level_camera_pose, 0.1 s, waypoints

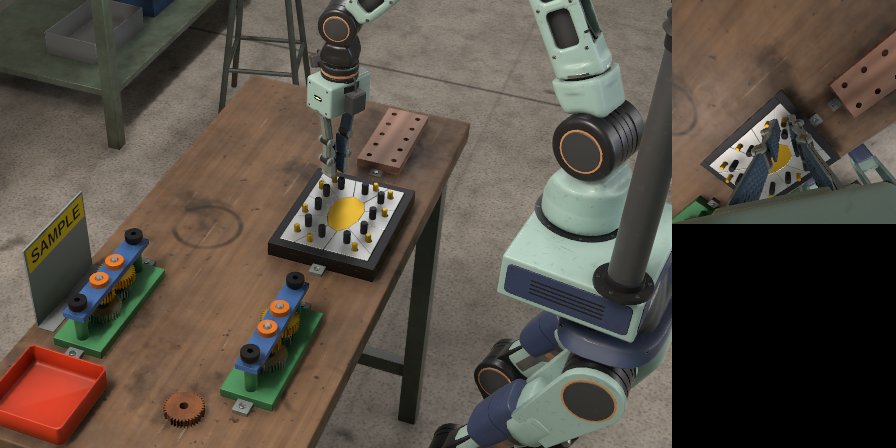R 34 1057 1526, -1 100 0, 73 0 69, 16. Base. Camera 1126, 2 62 79, 100 -3 0
R509764632499600500573500569016 B500500500

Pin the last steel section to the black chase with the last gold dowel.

R509761631499600500573500568016
